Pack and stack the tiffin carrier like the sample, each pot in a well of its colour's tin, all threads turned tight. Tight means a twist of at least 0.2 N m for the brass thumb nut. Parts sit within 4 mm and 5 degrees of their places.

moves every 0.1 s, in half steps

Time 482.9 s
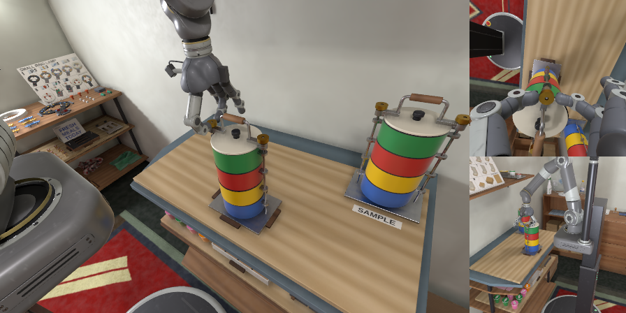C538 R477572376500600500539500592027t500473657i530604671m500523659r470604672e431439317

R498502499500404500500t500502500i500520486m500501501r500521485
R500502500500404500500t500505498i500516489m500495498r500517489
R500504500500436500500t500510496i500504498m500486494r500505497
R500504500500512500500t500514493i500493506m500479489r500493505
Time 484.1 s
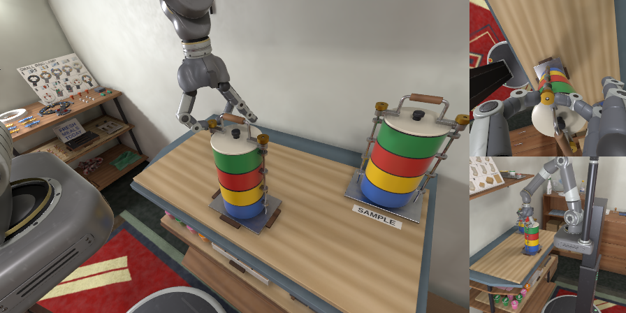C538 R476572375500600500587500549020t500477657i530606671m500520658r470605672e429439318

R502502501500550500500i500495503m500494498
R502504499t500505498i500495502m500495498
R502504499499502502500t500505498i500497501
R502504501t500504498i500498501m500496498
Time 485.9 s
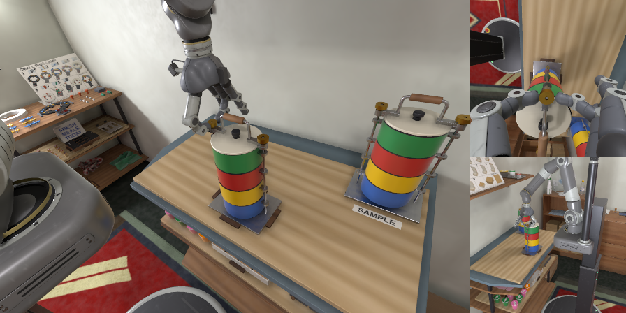C538 R477572376500600500548500588027t500473657i530596676m500524659r470605672e431439317

R498502501500404500500t500506501i500528481m500496501r500520485
R498502499500404500500t500505501
R501502498500410500500t500501500m500496500
R500502500500472500500t500501499m500498499
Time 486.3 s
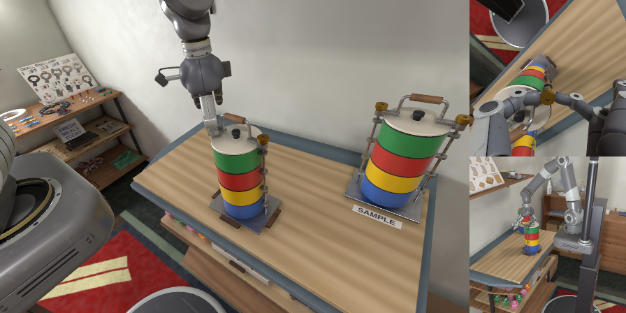C538 R476572375500600500476500597023t500475659i530622659m500522661r470623659e431439316

R503502503500550500500t500506496i500498502m500489494r500499501
R504504501500590500500t500512494i500493505m500482490r500494505
R500504500500596500500t500514493i500492506m500480488r500491508
R500500500500596500500t500514494i500492506m500480490r500491507
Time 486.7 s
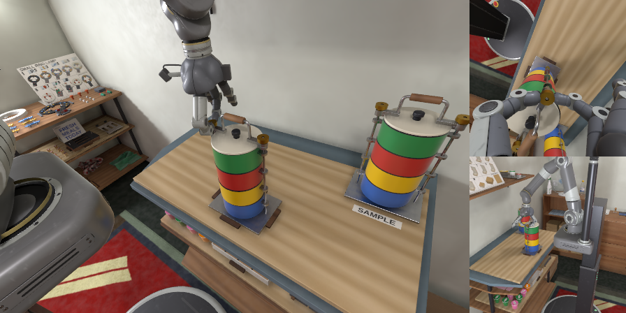C538 R476573376500600500521500598019t500476657i530619661m500519659r470620661e431439317

R502500501500596500500i500492505r500492506
R502502501500598500500t500513494i500492505m500481491r500493505
R502502501500596500500t500512494i500492505m500482491
R502502499500596500500t500511495i500494504m500484492
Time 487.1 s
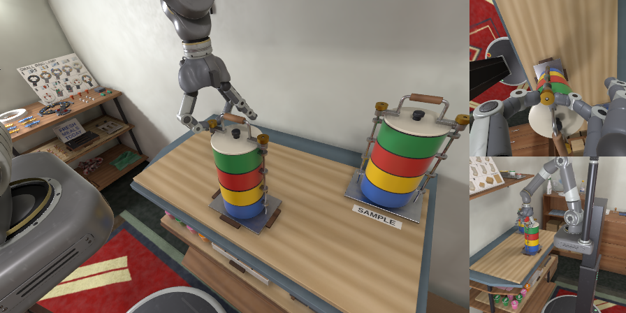C538 R476573375500600500587500549019t500477658i530609668m500519659r470607671e429439318

R502502501500570500500t500505498i500499501m500492497
R502502501500528500500t500499500i500504497m500499500
R502502501500478500500t500499500m500501500
R500504500499430502500t500498499m500503499
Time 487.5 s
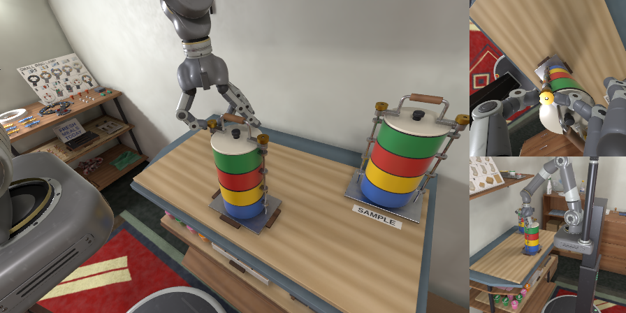C538 R477572375501600500598499522021t500475658i530608668m500519660r470608671e429439319

R500504500499406502500t500497499m500503499
R500502500500402500500
R500502500500404500500
R498502499500404500500i500501500m500502500r500504498
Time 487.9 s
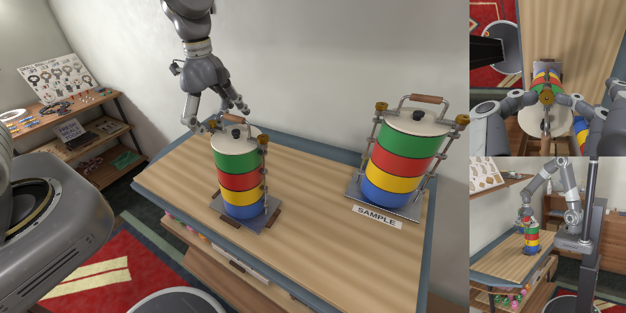C538 R477572375500600500560500580027t500472657i530611667m500522659r470606671e430439318

R498502501500404500500t500504500i500514490m500499501r500517486
R498502499500404500500t500506501m500496501r500518486
R500502500500404500500m500496501
R500502500500450500500t500500501m500499500
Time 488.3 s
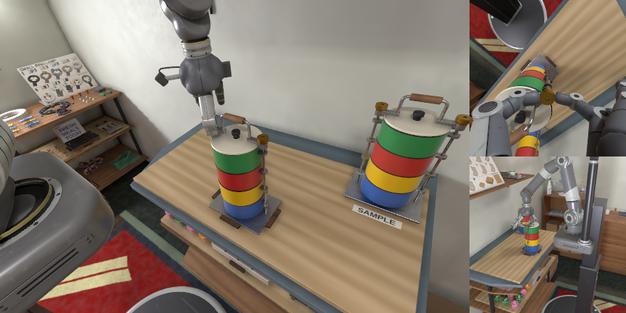C538 R476572375500600500480500598023t500475658i530623658m500521660r470623658e431439317

R502504501500528500500t500504497i500498502m500492496r500499501
R503504503500582500500t500510494i500495504m500484491r500495505
R502502501499596502500t500513493i500492506m500479488r500491508
R502500499500596500500i500492506r500491507
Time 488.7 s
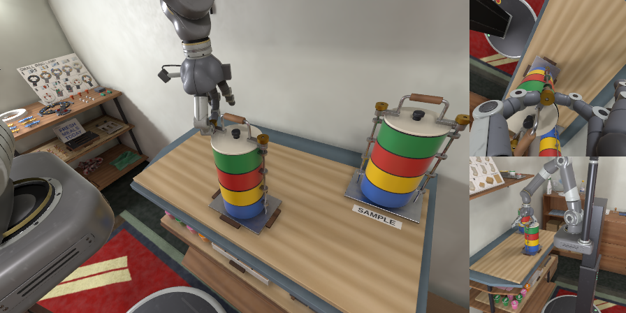C538 R476573376500600500525500597020t500476657i530620661m500519659r470620661e430439318

R502500499500596500500t500514494i500492506m500480490r500492506
R502500499500598500500t500513494i500492505m500481490r500492506
R502500499500598500500i500492505m500482491r500492505
R502502499500596500500t500512494i500492505r500492505
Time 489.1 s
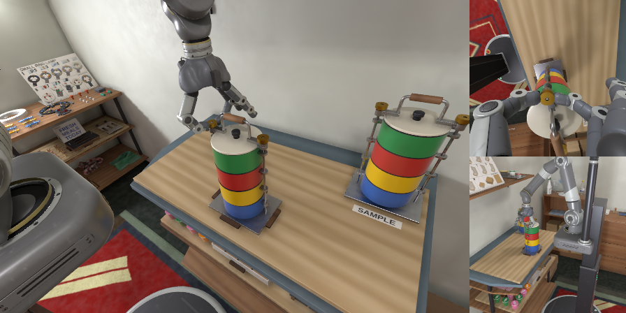C538 R476573375500600500585500553019t500477658i530610667m500519659r470610669e429439319

R502502499500580500500t500507497i500497502m500489495r500498501e497498495
R502502499500542500500t500501499i500503498m500498499r500505497
R503502497500494500500t500499500i500505497m500501500
R501502498499444502500t500498500m500502500r500502499
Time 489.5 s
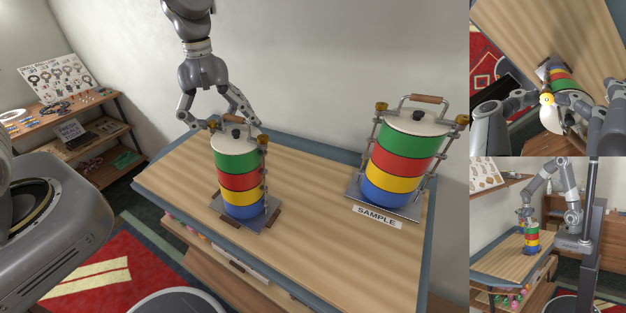C538 R477573376501600500597499524022t500475658i530609668m500520660r470611668e429439318

R500502500499412502500t500497500m500503500r500501499
R500504500500402500500
R500504500500402500500t500498499m500502499
R500502500500404500500
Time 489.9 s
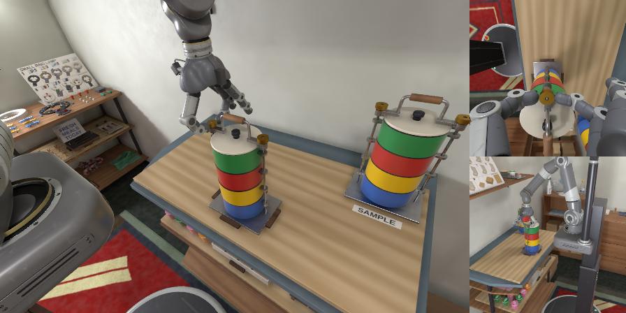C538 R477573376500600500557500582027t500472658i530611667m500523660r470612667e430439318

R498502499500404500500t500501500i500506496m500502500r500506496
R498502499500404500500t500507500i500514490m500496501r500513490
R498502499500404500500m500496501
R500502500500430500500
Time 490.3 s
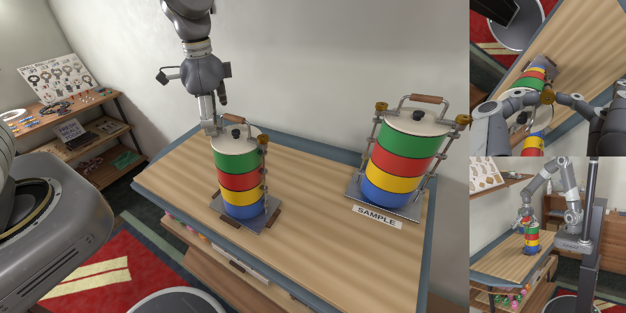C538 R476573375500600500495500600025t500475658i530621661m500522660r470620661e431439317

R501502502500504500500t500502498i500500499m500495497r500502498
R505504504500570500500t500507496i500496503m500486493r500498502
R503504503500594500500t500512493i500493506m500479488r500494505
R502502501500598500500t500513493i500492506r500491507
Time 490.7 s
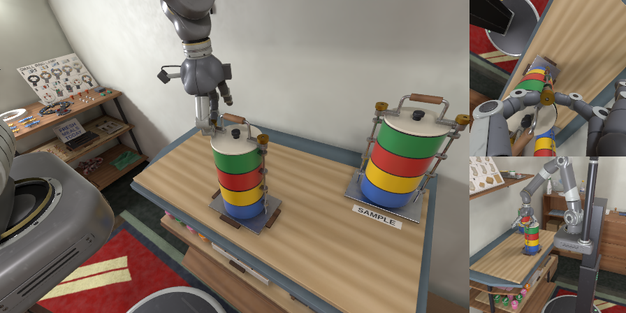C538 R476573376500600500510500600020t500476657i530622659m500520659r470621660e431439317

R502500499500598500500t500514493i500492506m500480489r500491507
R502500499500596500500i500492506m500480490r500492506
R502500499500596500500t500513494i500492505m500481490r500492505
R502500499500596500500t500512494i500492505m500482491
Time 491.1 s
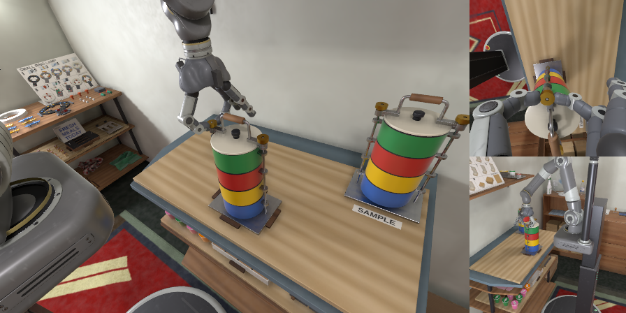C538 R476573375500600500581500559019t500477657i530611667m500519659r470610669e430439318

R502502499500590500500i500492505m500483491r500496503
R502502499500556500500t500511495i500492505m500484492r500494503
Ri500492505
Ri500492504m500485492r500499500
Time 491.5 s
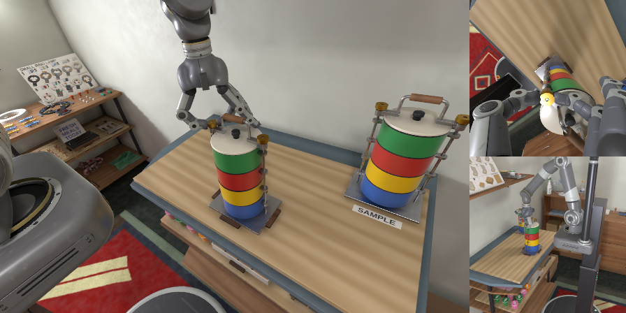C538 R476573376501600500598499520020t500476658i530602673m500519660r470607671e429439319

R501502496499502502500t500510495m500486492
Rm500487493
Ri500497501m500488494
hold
Rt500506497i500499500m500492496r500499501
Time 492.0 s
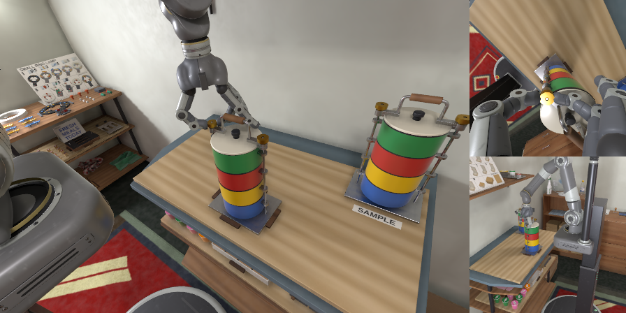C538 R476572375502600500598498519020t500476658i530595676m500519660r470606672e428439319

R502504499501498504500t500501499i500501500m500498499r500501500
R502504499499482504500t500499500i500502499m500501500
R501504498499444504500t500498500m500502500r500499501
R500504500499414502500t500497500m500504500
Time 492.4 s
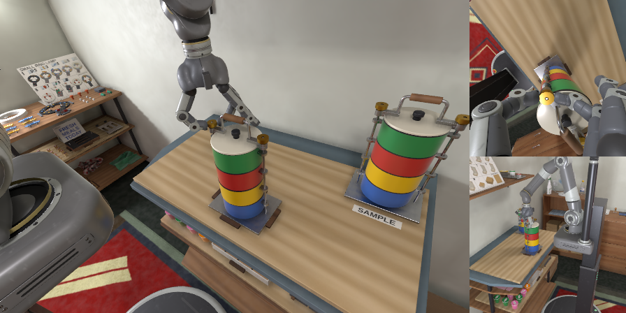C538 R477573375501600500592499538023t500474658i530596676m500520660r470605672e429439319

R500502500499404502500t500497500r500501499
R500502500499404502500t500503499i500528482m500498499r500520485
R499502502499404502500t500506499i500526484m500493498r500517487
R498502501500414500500t500509497i500514491m500488495r500508494
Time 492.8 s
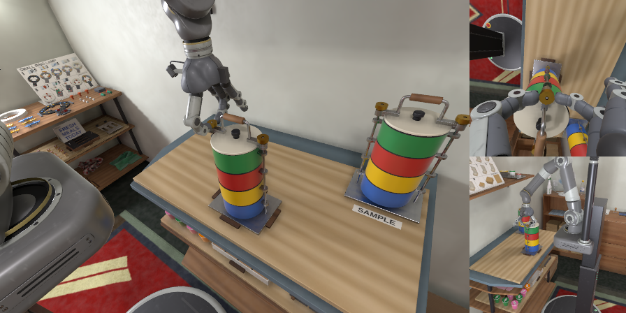C538 R477573375500600500550500587025t500474658i530610668m500522660r470614666e430439318

R498502499500450500500t500501500i500509493m500500501r500507494
Rt500505498i500501499m500493497r500501499
Rt500510495i500496503m500484492r500496503
R500504500500510500500t500514493m500478488r500492506
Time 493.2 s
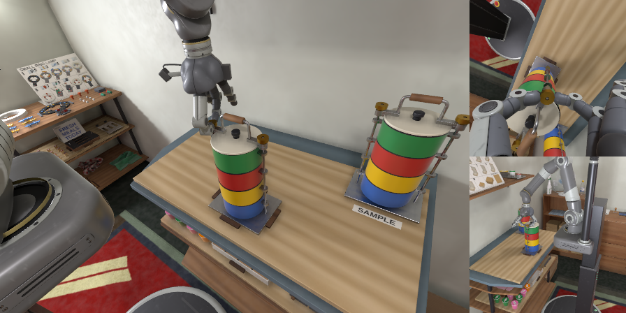C538 R476573376500600500521500598020t500476658i530619662m500519659r470620661e430439318

R500504500500542500500i500494505r500492506
R500502500500566500500t500514493i500497502m500479488r500492506
R500502500500546500500i500498501r500492505
Rt500514493m500479489r500492505
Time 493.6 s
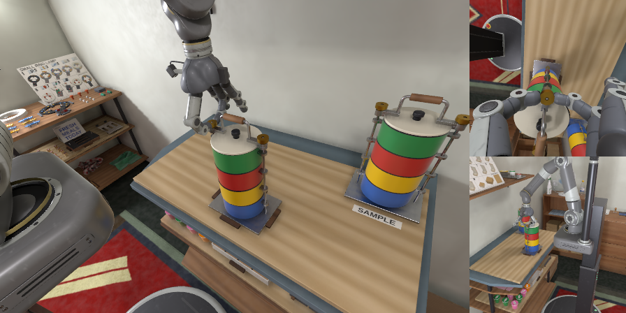C538 R476573376500600500552500585018t500477657i530610669m500518659r470610668e430439318

Ri500496503r500492505
Ri500494503r500492505
Ri500495503r500492504
Ri500500499r500495502
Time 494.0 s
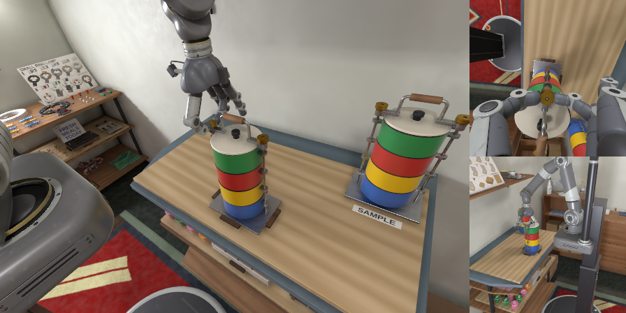C538 R476573375500600500553500585018t500477657i530602674m500518659r470601674e430439318

hold
Ri500508495r500496501
hold
hold
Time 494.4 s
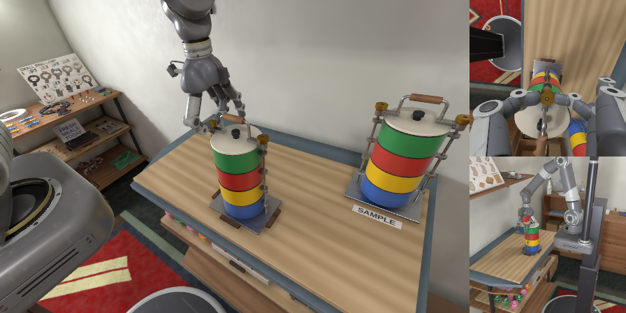C538 R476573375500600500552500585018t500477657i530602674m500518659r470596675e430439318

R499502502500540500500
R500502500500572500500
R500502500500550500500
R500502500500518500500
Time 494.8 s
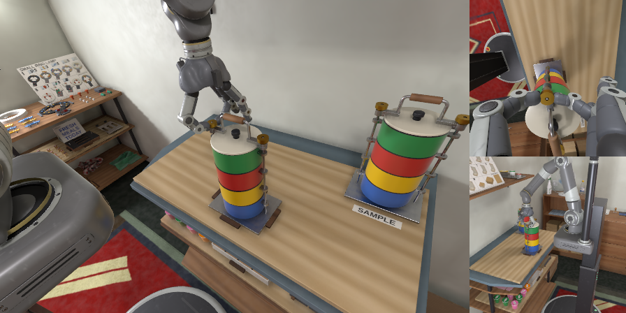C538 R476573375500600500577500564018t500477657i530604673m500518659r470594676e429439319

hold
hold
R500502500500516500500
R500502500500528500500
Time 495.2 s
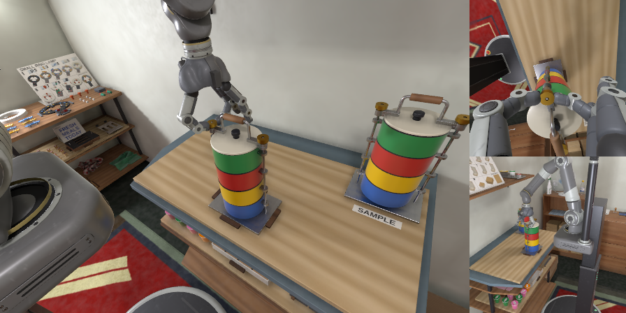C538 R476573375500600500582500558018t500477657i530604673m500518659r470594676e429439319

R500502500500520500500
R500502500500508500500
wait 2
Rt500507497i500502499m500489495
Rt500499500i500501500m500499500
R500502500500500500500t500498500m500501500
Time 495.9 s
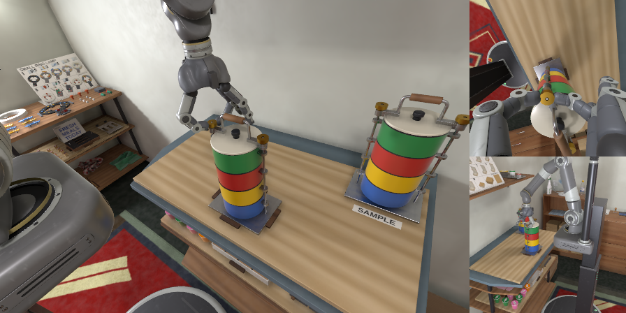C538 R476573375500600500586500550020t500476658i530604673m500519659r470594676e429439319

R500502500500492500500t500497500m500502500
R500502500500462500500t500497500m500503500e505500491
R499502502500430500500i500502499m500503500r500502499
R500502500500416500500i500503498m500503500r500504498
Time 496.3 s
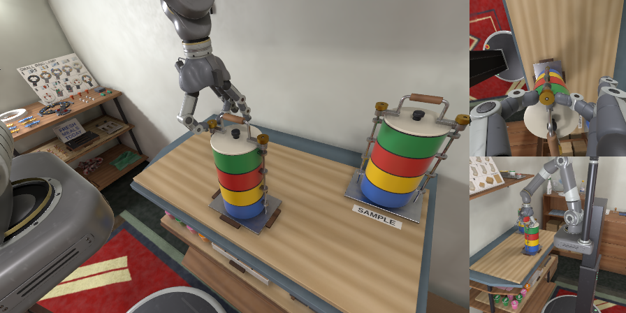C538 R476573376500600500568500573026t500473658i530604673m500522660r470594676e430439318

R498502501500414500500t500502500i500519486m500501500r500530481
R498502501500412500500t500505499i500519485m500495498r500527483
R500504500500418500500t500509498i500512491m500489496r500515491
R501504498500452500500t500511495i500499500m500483492r500495504
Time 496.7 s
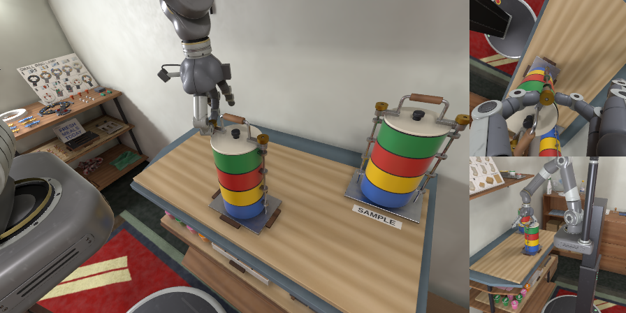C538 R476573376500600500516500599023t500475657i530619662m500521659r470619661e431439317

R500502500500484500500t500514494i500495504m500480490r500492506
Ri500493505r500492506
R502502501500508500500t500514494i500492506m500480490r500492505
R502502501500540500500i500492505r500492505
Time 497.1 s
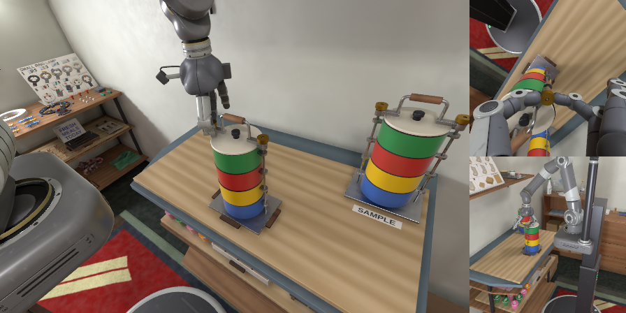C538 R476573376500600500504500600019t500477657i530612667m500519658r470610668e431439317

R502502501500566500500i500493505r500492505
R502502501500548500500i500495503r500492505
Ri500495503r500491504
R499502502t500513493i500499500r500494503
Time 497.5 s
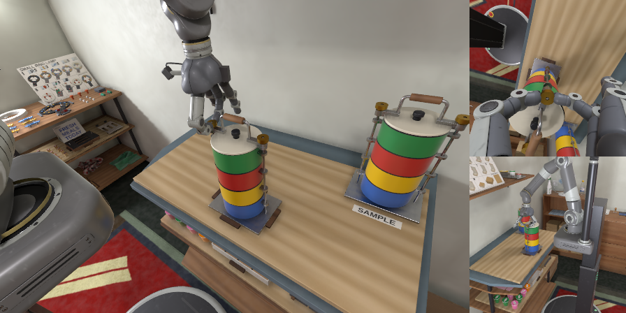C538 R476573375500600500536500593018t500477657i530605672m500519658r470600674e431439317

Ri500498501r500495502
R499502502500506500500i500498501r500497501
R499502502500524500500i500496502
R499502502500538500500
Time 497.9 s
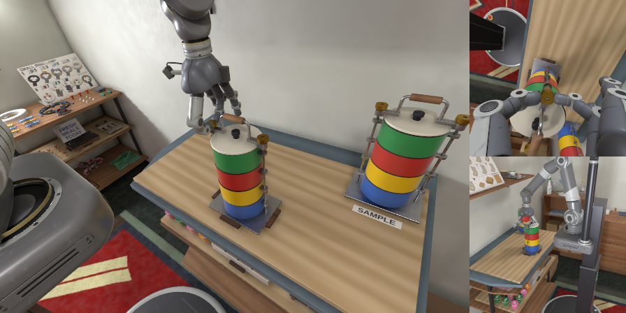C538 R476573376500600501539499592019t500477657i530603673m500519658r470595676e430439317

R499502502500528500500
Ri500497501
hold
Ri500497501
Rt500510495i500498501m500485493
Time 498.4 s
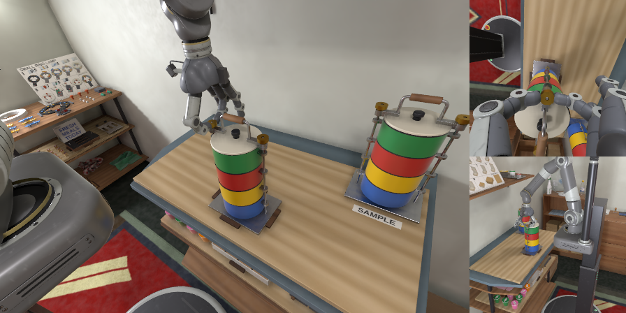C538 R476573376500600501552499585019t500477657i530597675m500519659r470594676e430439317

Rt500504498i500501500m500494498
Rt500499500m500500501
Rt500498500m500502500
R500504500t500497500m500503500
Rt500496500m500504499
Rt500494500i500513492m500507500r500514493
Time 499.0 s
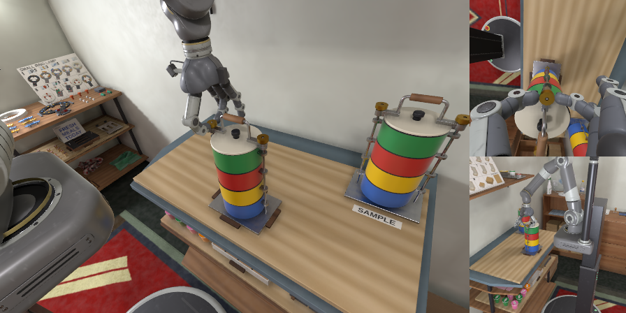C538 R476573376500600501553499585025t500473658i530599675m500522659r470594676e430439317

Ri500519488r500520489
Rt500498500i500520487m500504501
Ri500514489r500515490
Ri500508493r500512491
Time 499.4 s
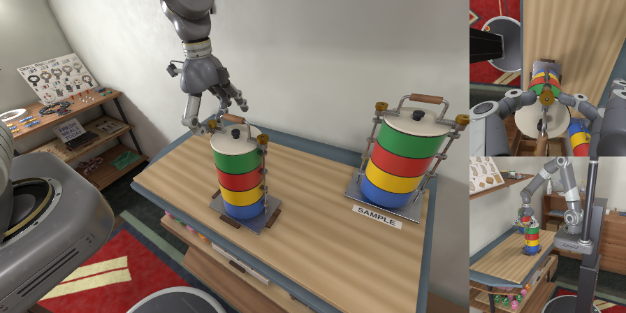C538 R476573376500600501553499585036t500469658i530618663m500528660r470612666e430439318

Ri500504496r500510492
Ri500503497
Ri500503497
hold
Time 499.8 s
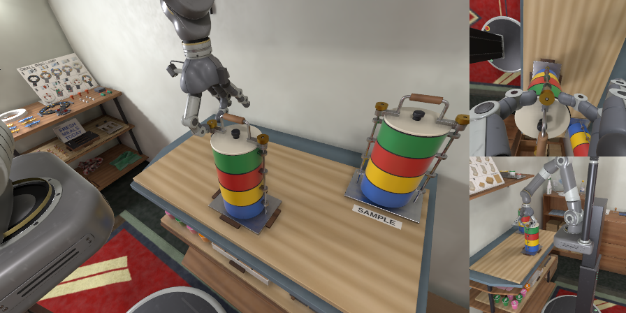C538 R476573376500600501553499585036t500469658i530617663m500528660r470624658e430439318

R500498500i500503497r500501499
R500480500
R505458497i500505496
R521446483500492500500
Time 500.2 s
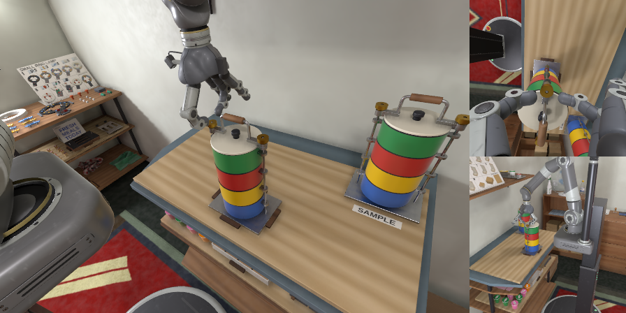C538 R477568375500600501553499585036t500469658i530616664m500528660r470624657e427438315

R545446467498482499500
R567450452498468501500i500505496
R583460442499454502500i500504496
R584476443500446500500
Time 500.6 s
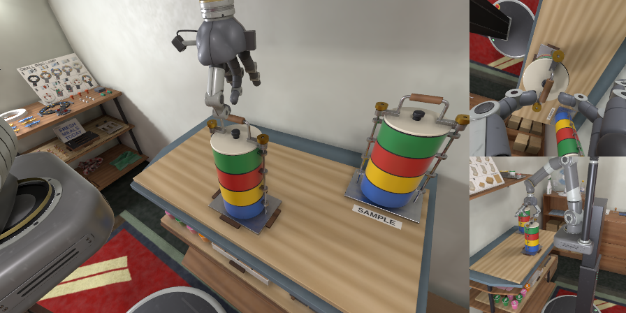C538 R493555364500600501526499597036t500469658i530621660m500528660r470624657e426437310

R579496447500446500500i500504496
R563526459498450499500i500503497
R548548468498454499500
R529556477498462499500
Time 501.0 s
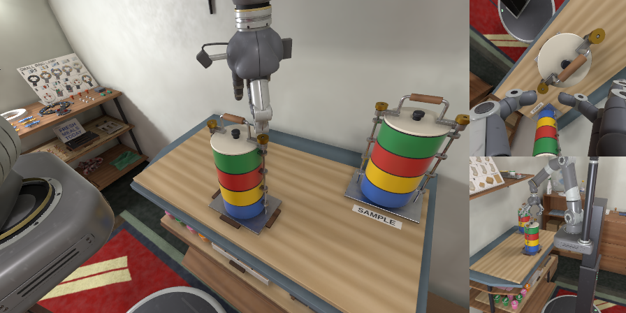C538 R506561355499600500489500599036t500469658i530620661m500528660r470624657e434439311

R517550484501472498500i500503497
R506530493501486498500
Ri500503497
Ri500503497
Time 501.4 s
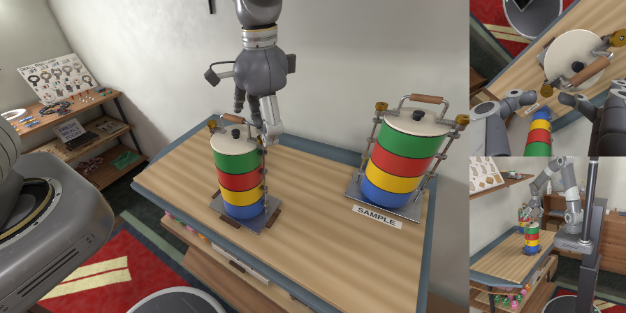C538 R507567353499600500479500598036t500469658i530619662m500528660r470624657e439441312

R500502500i500503497
R502504501i500503497
R500516500
R500526500t500504500i500508493m500497500
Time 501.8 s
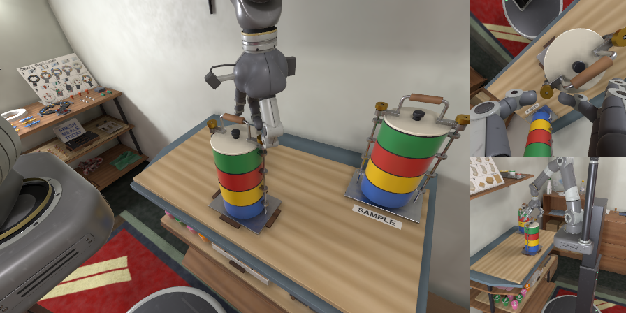C538 R507569353500600500480500598036t500469658i530616664m500528660r470624657e439441313

R500528500t500503499i500508493m500495498r500498502
R500524500t500503500i500508493m500497500r500501500
R498516499500498500500t500509500m500496500
Rt500503500m500496501
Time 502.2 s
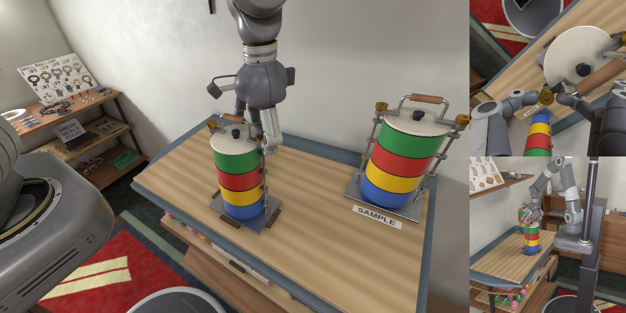C538 R507573353500600500479500598026t500475658i530621660m500524660r470625657e442442314

Rt500499500
R499502502500508500500t500499499i500503497m500497498r500500499
R500504500500544500500t500505497i500500499m500489494r500498502
R500502500500582500500t500511495i500496503m500483491r500495504
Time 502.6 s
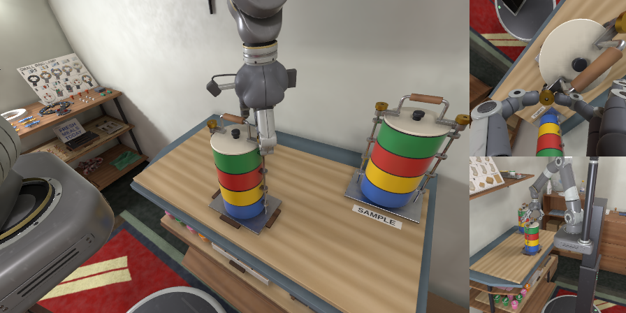C538 R507573353500600500494500600023t500474657i530620661m500520658r470621660e442442314

R500502500500598500500t500513494i500494505m500482490r500493506
R502500501500600500500t500514494i500494504m500481491r500491507
R500500500500602500500i500496503r500492506
R500500500500602500500i500496503r500493505
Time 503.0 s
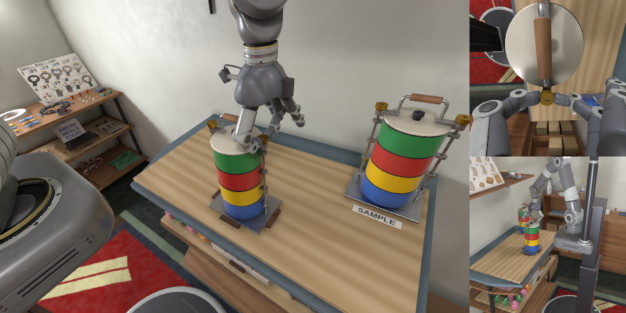C538 R507573353500600500573500569019t500476657i530612668m500518658r470612668e440442317

R500502500500600500500i500494504
R500502500498600499500t500512494i500497502m500482491r500496503
R500502500498588499500t500511495m500484492
R500502500500550500500i500499500
